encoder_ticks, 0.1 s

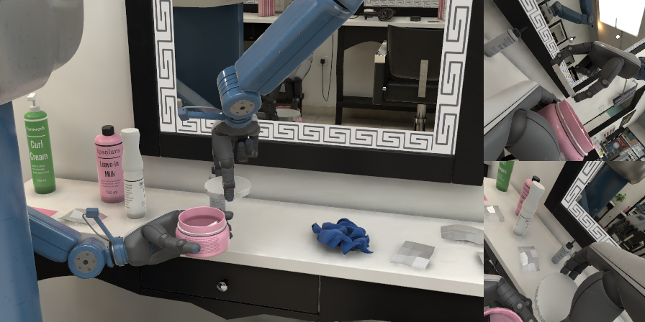R joints 24 94 -96 136 -31 -33 95, 291 -397 191, 1 -1 -100, 93 37 1, 99, tips 21 7 177, 34 127 178, 9 128 178, -14 61 79, -31 60 72. L joints -5 1 -75 62 12 40 77, 166 -391 118, -24 -96 14, -97 24 -6, 109, tips 22 -4 178, 30 -142 179, 6 -126 179, -17 -132 172, -39 -129 154. Torso joints 680. Camera -983 -801 746, 90 26 -35, 27 -96 -1
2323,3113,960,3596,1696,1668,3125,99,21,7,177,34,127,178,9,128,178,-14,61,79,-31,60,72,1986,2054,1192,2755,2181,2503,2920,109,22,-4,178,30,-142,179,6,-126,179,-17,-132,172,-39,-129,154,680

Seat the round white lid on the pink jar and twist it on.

2346,3170,926,3607,1623,1816,3064,84,22,38,175,33,112,179,9,113,176,-14,62,79,-31,60,72,1986,2053,1192,2753,2181,2503,2920,94,22,-22,179,29,-131,182,6,-117,178,-17,-132,172,-40,-134,152,681
